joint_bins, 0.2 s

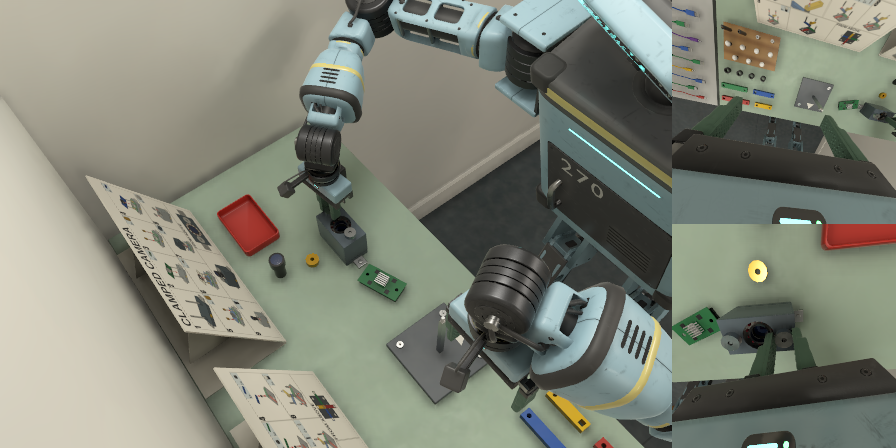R joints 100 74 -104 110 82 -73 -151, 399 -410 95, 0 0 -100, 14 -99 0, 24. L joints 115 22 -70 83 98 -115 65, 486 116 405, 0 0 -100, 0 -100 0, 110. Torso joints 489. Base. Camera 761 294 1208, -26 -50 -83, -81 58 -9

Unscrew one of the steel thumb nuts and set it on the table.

127 128 129 128 128 128 96 27 128 128 128 128 128 128 128 255 128 128 128 128
